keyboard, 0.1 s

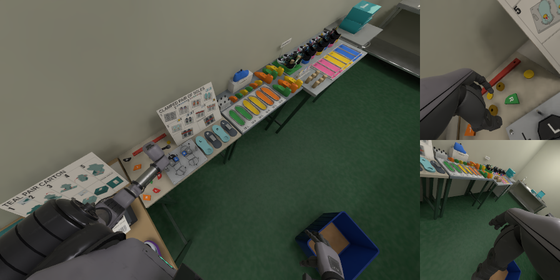R 388 698 -143, 0 100 0, 53 0 85, 96, tips 15 -12 123, 26 105 124, 5 106 125, -16 106 122, -40 102 103. L -367 877 340, -12 99 -7, 64 2 -77, 33, tips 15 -13 125, 23 -79 126, 5 -43 74, -11 -40 66, -27 -37 59. Base. Head 32 64. Camera 957, 0 90 44, 100 0 0

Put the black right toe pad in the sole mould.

L> a21 s3 e1 j1 x1
